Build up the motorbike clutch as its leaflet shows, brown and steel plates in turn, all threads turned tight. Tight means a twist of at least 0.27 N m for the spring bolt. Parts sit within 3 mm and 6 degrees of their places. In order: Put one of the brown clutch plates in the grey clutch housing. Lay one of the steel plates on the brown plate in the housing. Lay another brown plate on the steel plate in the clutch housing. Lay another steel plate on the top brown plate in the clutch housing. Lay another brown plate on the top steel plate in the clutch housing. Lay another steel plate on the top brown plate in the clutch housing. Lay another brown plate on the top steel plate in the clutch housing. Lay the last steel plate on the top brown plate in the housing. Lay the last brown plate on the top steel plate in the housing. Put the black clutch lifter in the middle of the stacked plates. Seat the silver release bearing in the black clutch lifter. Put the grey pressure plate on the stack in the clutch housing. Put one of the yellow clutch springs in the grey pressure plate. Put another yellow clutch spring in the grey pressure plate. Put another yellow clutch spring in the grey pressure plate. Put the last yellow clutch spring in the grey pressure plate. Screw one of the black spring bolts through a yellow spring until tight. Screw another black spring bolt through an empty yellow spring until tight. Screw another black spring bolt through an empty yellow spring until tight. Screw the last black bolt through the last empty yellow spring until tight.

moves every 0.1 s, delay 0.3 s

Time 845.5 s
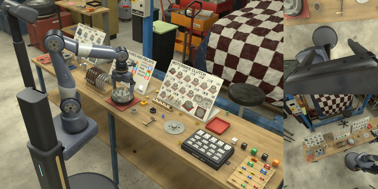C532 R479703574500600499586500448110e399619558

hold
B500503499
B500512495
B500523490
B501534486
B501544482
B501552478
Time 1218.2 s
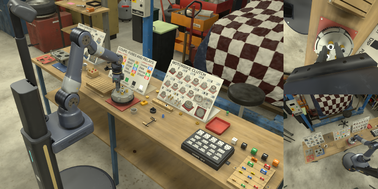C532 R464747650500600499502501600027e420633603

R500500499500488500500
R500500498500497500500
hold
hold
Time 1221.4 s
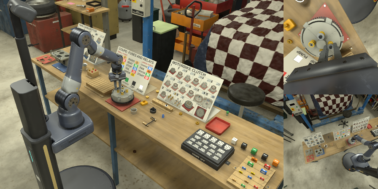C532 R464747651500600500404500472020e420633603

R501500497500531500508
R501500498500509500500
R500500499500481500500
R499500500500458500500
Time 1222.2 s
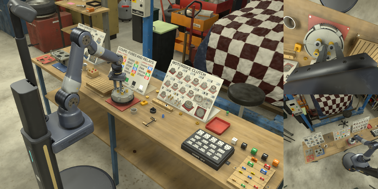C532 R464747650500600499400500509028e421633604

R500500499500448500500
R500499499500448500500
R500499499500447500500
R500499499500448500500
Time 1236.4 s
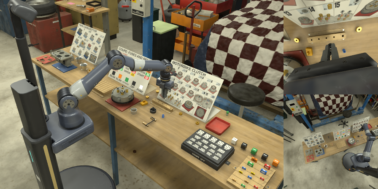C532 R542747628500600500586500449008e467665601

R456492515500451500500
R456492515500451500500
R457492514500452500500
R457492514500452500500
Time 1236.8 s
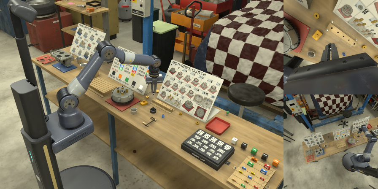C532 R524743635501600500598500520008e454651603

R456492514500451500500
R456492514499451500500
R457492514499452500500
R458492514500453500500
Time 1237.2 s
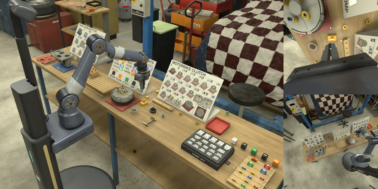C532 R505740642501600500558500581008e441642603

R462495513500457501500
R472503509500468501500
R483511505500481500500
R493509501500492500500
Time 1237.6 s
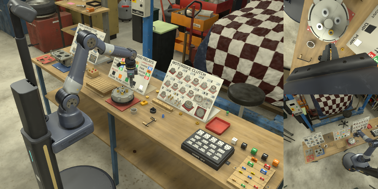C532 R486737648501600499489501599008e429635603

R498503500
hold
hold
hold
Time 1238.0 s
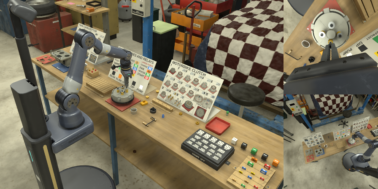C532 R479740651501600499464501593008e426634604

hold
R501500499
hold
hold
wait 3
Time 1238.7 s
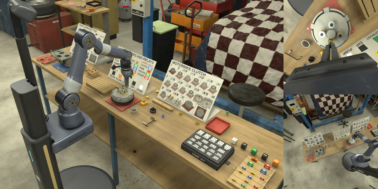C532 R480740651501600499464501593008e426635604

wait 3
R500500499
R500502498
R499504498500499501500
R499505498
R500504499
R500504499
R500504499
R500504499
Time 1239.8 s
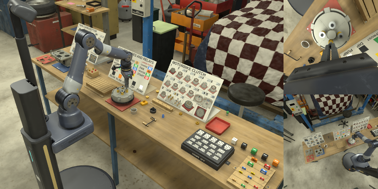C532 R480742650500600499463501593008e427635604

R500505499
R500505499
R500503499
hold
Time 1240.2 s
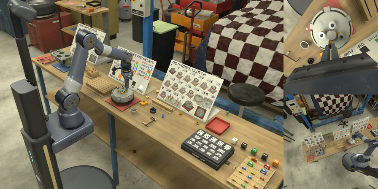C532 R480743650500600499463501593008e428636605

hold
R500502498500523499500
R500502498500545499500
R500502498500553500500
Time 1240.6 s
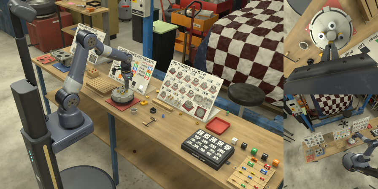C532 R480745650500600499463500593008e428636605

R500502499500554501500
R500502499500553501500
R500502499499554500500
R500503499499554500500
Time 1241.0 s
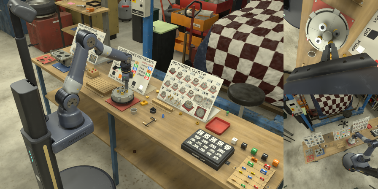C532 R480745650501600500517500599008e428636605

R500503499500554500500
R501503499500554500500
R501503499500554500500
R501503499500554500500
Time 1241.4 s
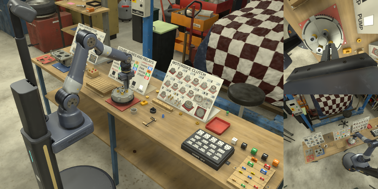C532 R480745650500600499583500556008e428636605

R501503499500554500500
R501503499500554500500
R501503499500554500500
R501503499500554500500
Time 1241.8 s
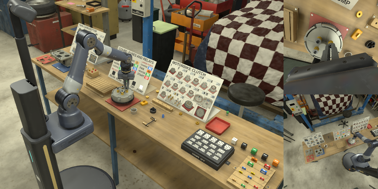C532 R480745650500600499598500478008e428636605

R501503499500553500500
R501503499500553500500
R501503499500554500500
R501503499500554499500
